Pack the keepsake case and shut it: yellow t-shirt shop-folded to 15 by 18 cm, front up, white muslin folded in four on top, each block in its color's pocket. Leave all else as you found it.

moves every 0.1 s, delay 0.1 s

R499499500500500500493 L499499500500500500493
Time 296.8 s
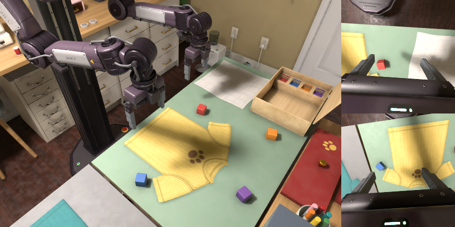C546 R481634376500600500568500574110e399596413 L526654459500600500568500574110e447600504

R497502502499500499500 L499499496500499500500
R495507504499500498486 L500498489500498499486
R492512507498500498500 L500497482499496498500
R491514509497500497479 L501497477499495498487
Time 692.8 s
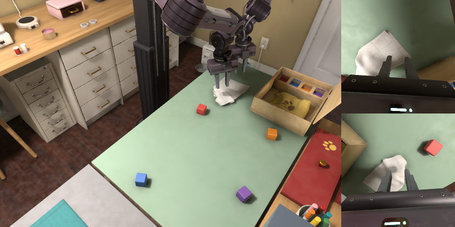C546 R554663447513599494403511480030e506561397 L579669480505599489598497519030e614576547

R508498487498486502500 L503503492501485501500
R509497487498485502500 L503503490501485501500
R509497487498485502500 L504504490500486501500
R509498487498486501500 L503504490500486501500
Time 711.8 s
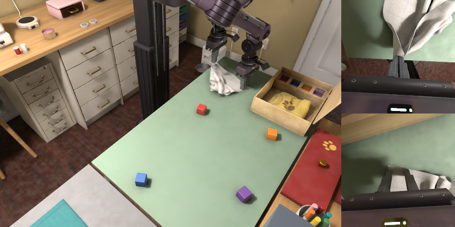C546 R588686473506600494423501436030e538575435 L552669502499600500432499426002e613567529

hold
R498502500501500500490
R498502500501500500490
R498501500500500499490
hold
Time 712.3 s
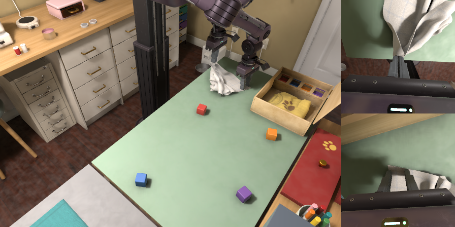C546 R588686473506600494423501436030e538575435 L552669502499600500432499426002e613567529

R498502500500500500490
R498502499500500500503
R498502499500500500495
hold
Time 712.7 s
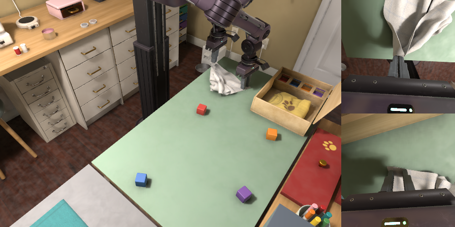C546 R587686473507600494423501436020e538575435 L552669502499600500432499426002e613567529

hold
hold
R498502499
hold
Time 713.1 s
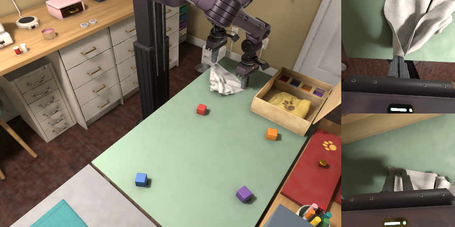C546 R587686473506600494423501436016e538575435 L552669502499600500432499426002e613567529

R499501500500500500493
hold
hold
hold
R498502499500500499497
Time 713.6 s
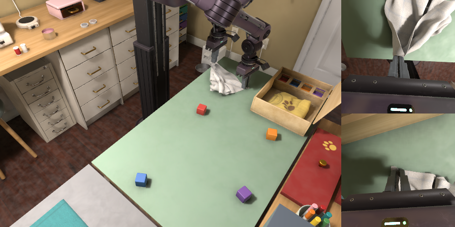C546 R587686473506600494423501436008e538575435 L552669502499600500432499426002e613567529

hold
R498502499500500500504
hold
R498502500500500500495
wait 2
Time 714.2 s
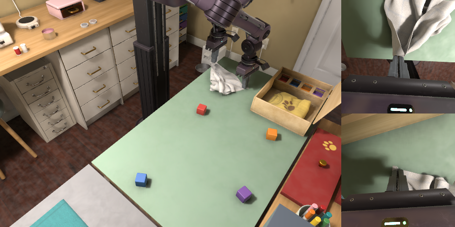C546 R588686473507600494423501436004e538575435 L552669502499600500432499426002e613567529

hold
hold
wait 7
R498499499
R498497498 L499499499
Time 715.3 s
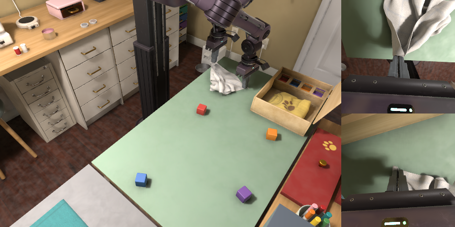C546 R588686473507600494423501436002e538575435 L552669502499600500432499426002e613567529

R499493498500499500500 L498498499
R499490498 L498497499
R499488498500498500500 L498497500
R500487497 L498497500
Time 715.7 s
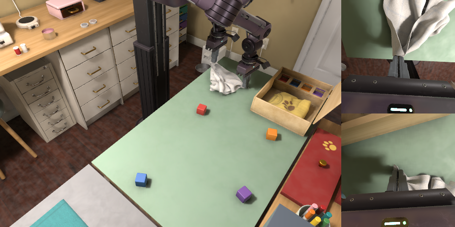C546 R587684472507600494424501435002e538574433 L552668501499600500432499426002e613566529

R500486497500499500500 L498496499
R500485496500498500500 L498495499
R500485496 L497495499
R500485496500498500500 L497495498
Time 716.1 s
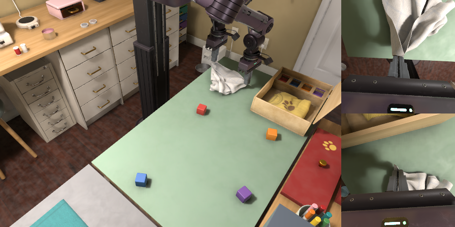C546 R588678471507600494425501433002e538570430 L552666501499600499432499426002e613566529

R500484495499498500500 L497494498
R500484494499498500500 L497493498
R501483492500497500500 L496491497
R500482491500497500500 L496490496501500500500
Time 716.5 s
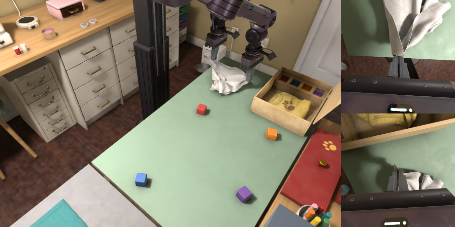C546 R589671469507600494427501431002e538566428 L551664500499600499432499426002e613565527

R500481489499497500500 L495489495
R499481489499497500500 L494487495
R499481488500498500500 L494486495
R498481489500498500500e496484490 L494486495501500500500
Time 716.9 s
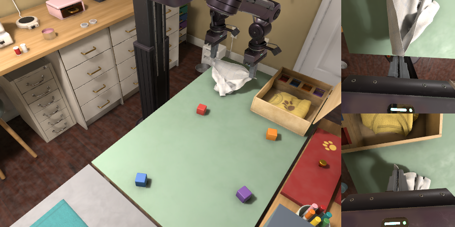C546 R589663464507599493431500428002e536560424 L549659498499600500432500426002e613562524

R497481490499498500500 L494487494e499491492
R497482490 L494487494e499484489
R497483491 L493486494e498478486
R495483491 L493486495501500501500e497482490
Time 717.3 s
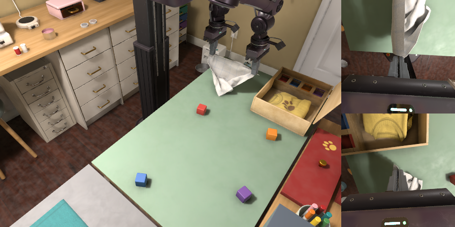C546 R589655459508599493432500426002e534554420 L547653496499600501433500426002e611558520

R495482491 L493486494e498486493
R495483490 L492485493e497485491
R494483490 L492485493501500501500e494478489
R493483490 L492485492
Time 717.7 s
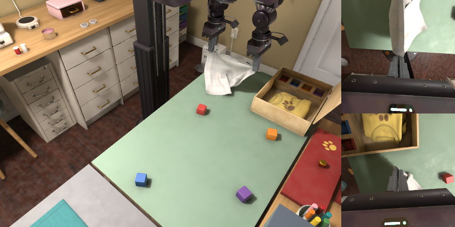C546 R587648455508599493432500426002e531549415 L545647493498600502433500426002e609551515

R494483490 L492484492
R494484491 L491484493501500501500
R493484491 L491485492
R493484491e491486492 L492486492e494484493
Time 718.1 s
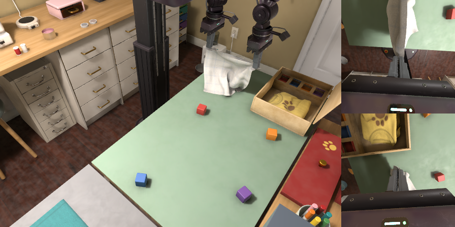C546 R584641451508599493432500426002e528545411 L541640490496600503433500426002e607544511

R493485491e492482494 L492486492501500501500e492477493
R493486491e492484495 L491486493e494482495
R493488492e492483496 L492488493
R493489493e492481497 L493489494501501501500
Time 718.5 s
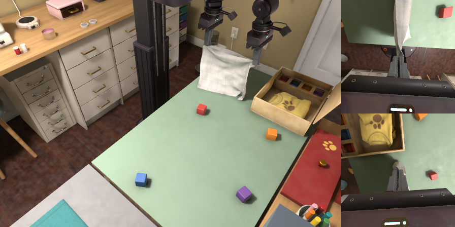C546 R582634447508599493432500426002e524538408 L538634486495600504433500426002e604537508

R493489493e492486496 L493490494
R493490494 L492491494500500501500
R493490493 L492491493e494489496
R492490492 L492490493501500501500e491482496
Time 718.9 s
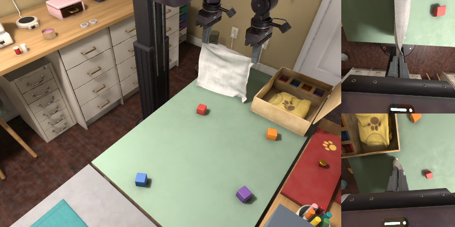C546 R579630443508599493432500426002e520532407 L535630483494600505432500426002e602535506

R492490493 L492490493e493485497
R492491494 L491491493501500501500
R494492494 L492492494
R494493494 L494493495
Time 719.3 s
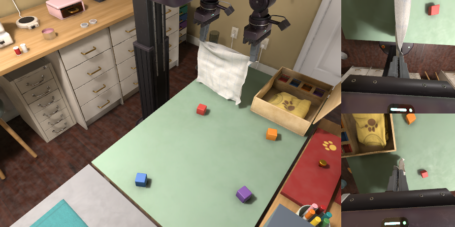C546 R575626440508599493432500426002e516530404 L532626479493600506432500426002e598529503

R495493495 L495494495500500501500
R495494496 L495494496
R496496498 L496496498
R498497499 L497498499
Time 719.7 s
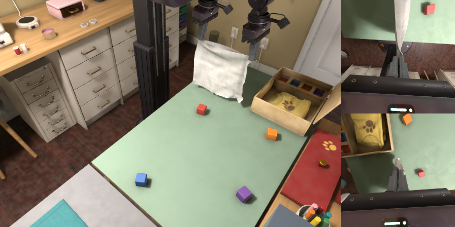C546 R573623437507599493432500426002e512528402 L530623477492599507433500426002e597528502

hold
hold
L500499502
hold
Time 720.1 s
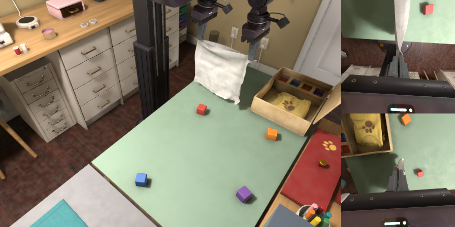C546 R573622436507599493432500426002e511528402 L529623476492599507433500426002e596528502

hold
hold
R499499502 L499500503
R500499503
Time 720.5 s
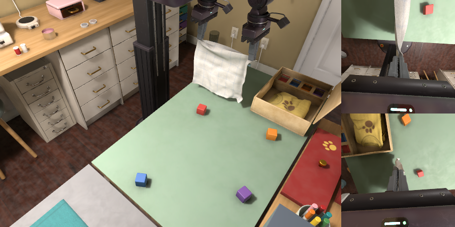C546 R573623437507599493432500426002e511528402 L529623476492599506433500426002e596528502

hold
L500500502
hold
hold
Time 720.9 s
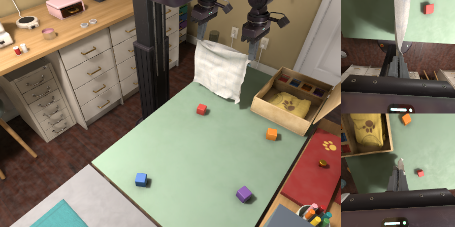C546 R573622437507599493432500426002e512528402 L529623476492599507433500426002e596528502

L499499501
hold
hold
hold
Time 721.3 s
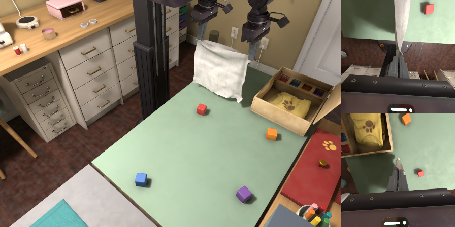C546 R573622437507599493432500426002e512528402 L529623476492599507433500426002e596528502

hold
hold
hold
hold
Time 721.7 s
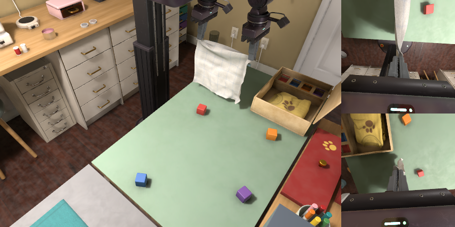C546 R573622437507599493432500426002e512528402 L529623476492599507433500426002e596528502

hold
hold
hold
hold
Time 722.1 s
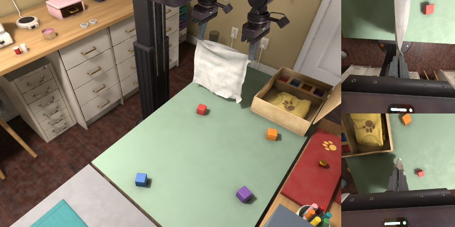C546 R573622437507599493432500426002e512528402 L529623476492599507433500426002e596528502

hold
hold
hold
hold
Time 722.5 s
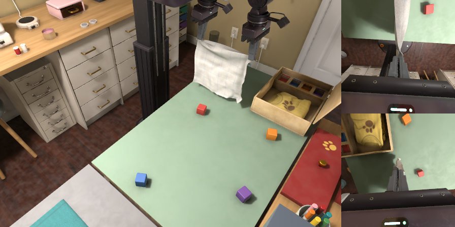C546 R573622437507599493432500426002e512528402 L529623476492599507433500426002e596528502

hold
hold
hold
hold
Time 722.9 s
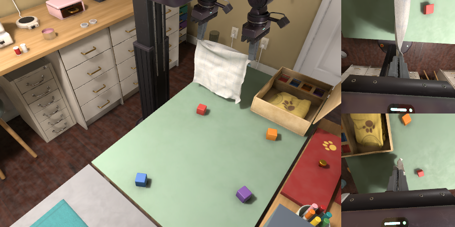C546 R573622437507599493432500426002e512528402 L529623476492599507433500426002e596528502

hold
R501501502 L500501503
R502502503 L501503504
R503504504 L502504505500500501500
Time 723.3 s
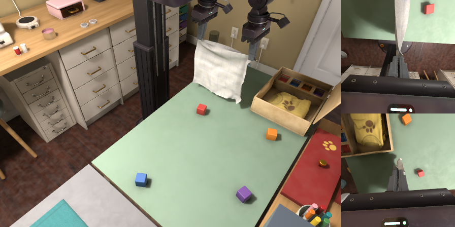C546 R573623437507599493432500426002e512528402 L529623477492599507433500426002e596528502

R505505505499500500500 L503505507499500501500
R506505506498500501500 L504505508
R506505506 L504506509498500501500
R506506507 L504506509
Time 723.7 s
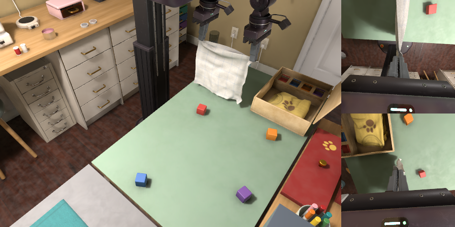C546 R575625439506599491432498426002e516529404 L531625479491600505433498426002e599529504

R506506507499500500500 L504507509499500500500
R506506507498500501500 L505507509499500500500
R507506508 L506506509498500501500
R508506510499500500500e514497514 L507506511
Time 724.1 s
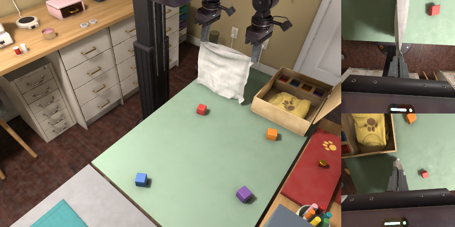C546 R578628442505599490432496426002e520531407 L534628482491600502433496426002e601531507

R509506510498500500500e515492517 L507507512499500500500
R509506510498500501500e515497516 L508507512498500500500
R509507510e514503514 L508507512498500500500
R509507511 L508507512
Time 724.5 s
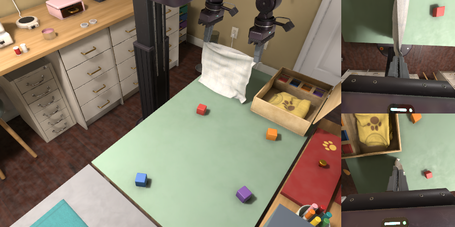C546 R582632446503599488432494427002e527530413 L538632486491600499433493426002e605533511

R509507510 L507508512499500500500
R509508510 L507508511499500499500
R508508510 L507508512
R508508510499500500500 L507509512
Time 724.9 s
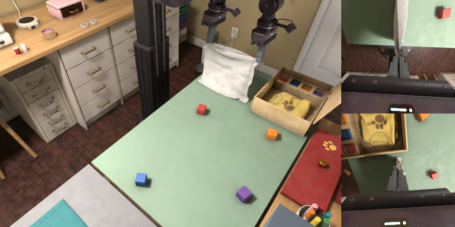C546 R586635451503599488432494427002e532532418 L542635491492600498433493426002e609534516

R508509510 L508509511499500499500e506502511
R508509510 L507510511
R508509509 L507510511
R507509509 L507510511500500499500
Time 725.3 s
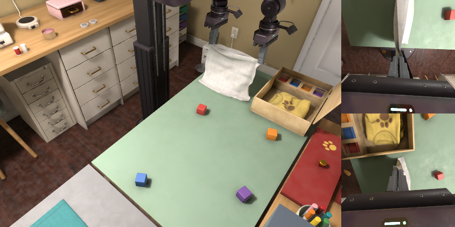C546 R590639455503599488432493427002e536535423 L546639495493600496433493426002e611536520

R507510509 L506510510
R507510509500500499500 L506510510
R507510508 L507510510500500499500
R507510508500500499500e505514507 L507511510
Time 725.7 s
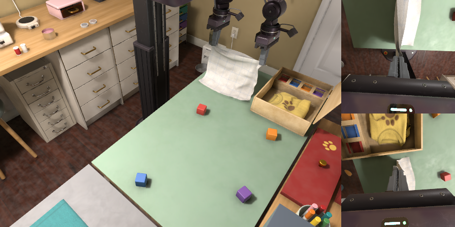C546 R594644459503599488432493427002e540539428 L550644499494600496433493426002e613539525

R507511509501500499500 L506512510501501499500
R507511508501500499500 L506512510501501498500
R506511508501500498500 L506511509e504511509
R505510507 L505511508501500499500e506516513
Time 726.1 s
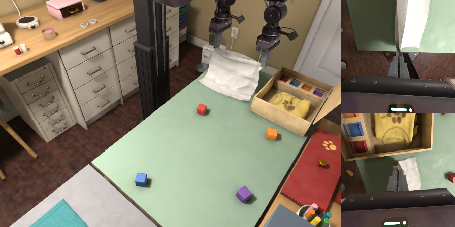C546 R598649463504599489432495427002e542545432 L553649503496600496432495427002e615542528

R505510506501500499500 L504511508e505515513
R504509506501499499500 L503510507501500499500e503513511
R504509505 L503510506502500499500e503514510
R504510504501500498500 L503511505e502513511
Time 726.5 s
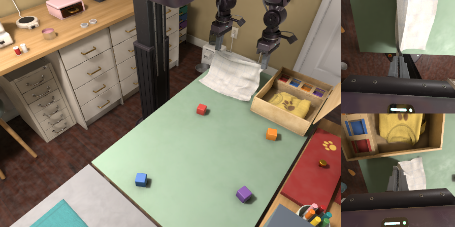C546 R600654466505599491433497426002e543549435 L556654506498600497432496426002e617548533

R502512504 L502512506501500499500e503515512
R503510503 L502511505501500499500e502514511
R503509503501500499500 L502510505e501512510
R502507503 L502508505501500499500e500510509
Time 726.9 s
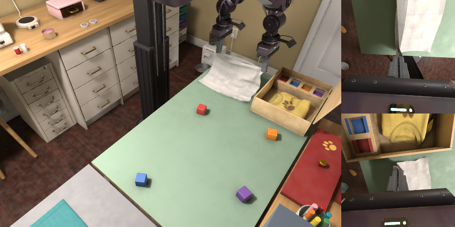C546 R602659468506599492432498426002e544552437 L558659508499600498432498426002e617554537

R501506502 L501507504e499510509
R501504502500500498500 L500505502501500500500e499507507
R500503501 L499504502
L498501501501500500500
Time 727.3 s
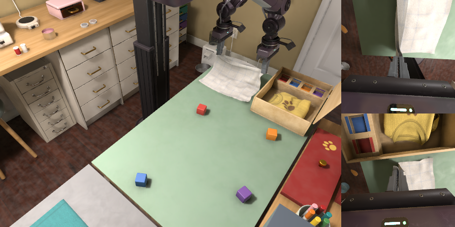C546 R603662469508599493432500426002e545554439 L559662509500600499433499426002e618559540

hold
R498499499
L498500501
hold
R498499499 L497500500
R497500498501499499500 L496500499501500500500
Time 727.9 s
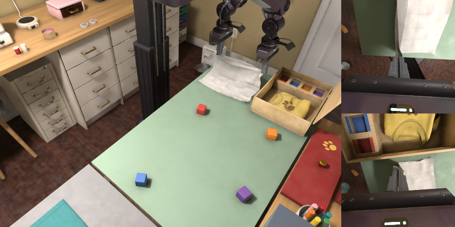C546 R603662469508599493432500426002e545555439 L559662509500600500433500426002e617559540

R495500497 L495501497502500499500
R495500496502500498500e496505489 L494501496
R494500496502500498500 L493501496502500499500
R493501496502500498500 L493501496502501499500
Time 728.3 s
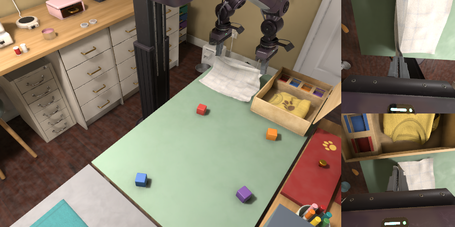C546 R602663469509599495433502426002e543555435 L558663508501600501433501426002e617560536

R494501496502500498500 L493502496502501498500
R494501496502500498500 L493502495502500498500
R494501495502499498500 L494502494
R494502495502499497500 L493503494502500499500
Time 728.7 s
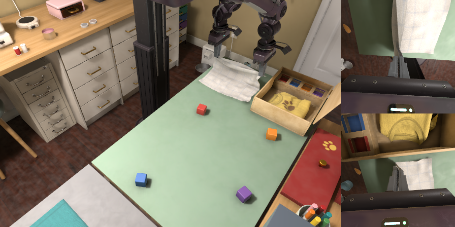C546 R600664467512599498433506426002e541556430 L555664506503600504432505426002e614562529

R494504494503500497500 L493504494502500498500
R493504493503500498500 L492504494502500498500
R493504493503499498500 L492505493503500498500
R493505494503499497500 L492505493503500498500
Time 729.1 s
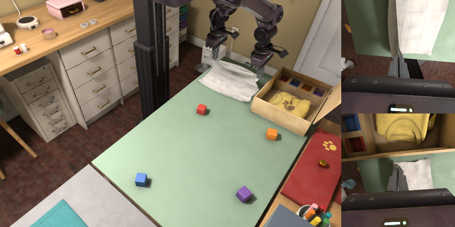C546 R598665464515599501434511426002e537556424 L553665504505600506433508427002e611565522

R493505493502500497500 L492505493502500498500
R493505494502500497500 L492505493502500498500
R494506495503500497500 L493506494503500498500e487503482
R494506494503500498500 L493506495503500497500e487500480
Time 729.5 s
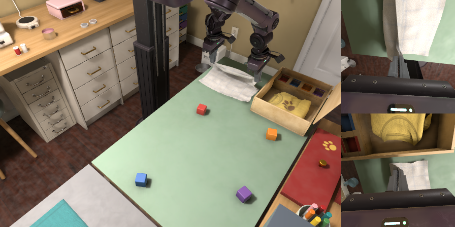C546 R595668462519598505435517426002e534558419 L550668500508599510433513427002e606568514

R494507494502500498500 L493507494502500497500e487498480
R494507495502499497500 L493507494502500498500e487498482
R495507495503499497500 L494507494503500498500
R495507495503500497500 L494508495503500498500
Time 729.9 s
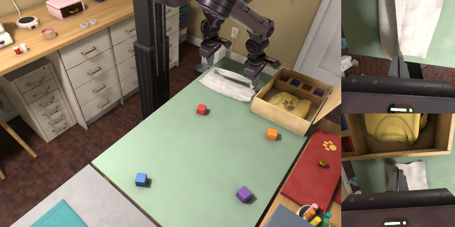C546 R593671459522597509436522426002e530559415 L547671498512598513434518427002e600568506

R495508495503500498500 L494508496503500498500
R495508496502500498500 L494508496503500498500e486502487
R495508496502500497500 L495508496502500498500e486501487
R495508496502499497500 L495508496502500498500
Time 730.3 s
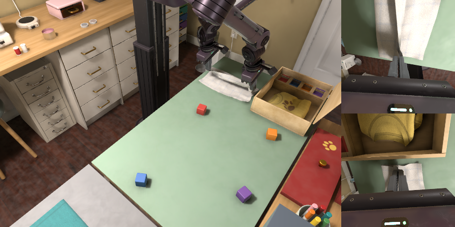C546 R591675457525596513437527427002e526562411 L545675495516597518434524428002e594570500

R496509496503499498500 L494509496502500498500
R497508496503500498500 L495509496502500497500
R496508497502500498500e489512494 L496508497502500498500
R497507498501500498500e489513495 L496507498502500499500
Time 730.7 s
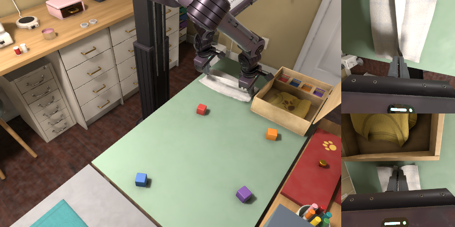C546 R589679455529594517438532428002e523564409 L543679493519596521435528429002e588573496

R497506497501500498500 L497506499502500499500
R498504499501500498500 L497504499501500499500
R498504499501500498500 L497504499501500499500
R498503499501500499500 L498504499501500499500
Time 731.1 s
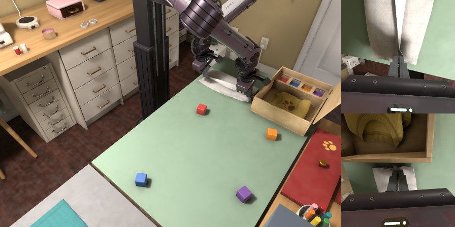C546 R588682453531593519439535429002e519568407 L542682492521595523436531430002e584575494

R498503499501500499500 L498503500501500499500
R499503500501500499500 L499503500501500499500
R499502500 L499502501
R499501499 L499501501
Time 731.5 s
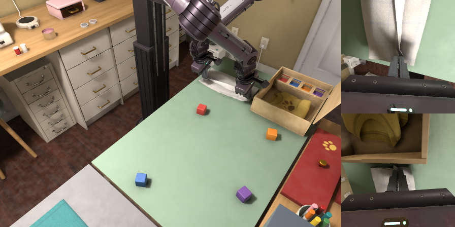C546 R587683453533592521440537429002e517570406 L541683491523594525436533430002e582577493

hold
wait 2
R500499501500500500511 L499499501500500500511
R500498501500500500518 L499499501500500500518
R500498501499500500500 L499498501
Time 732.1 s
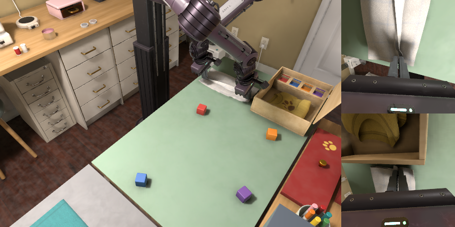C546 R587684453532592521440537429002e517570406 L541684491523594525436534431002e581577493

R500498500498500501500 L499498501499500501500
R499498501498500501500 L500498501498500502500
R499498501498500502500 L500499500498500502500
R498499501497500503500 L499500499497500502500
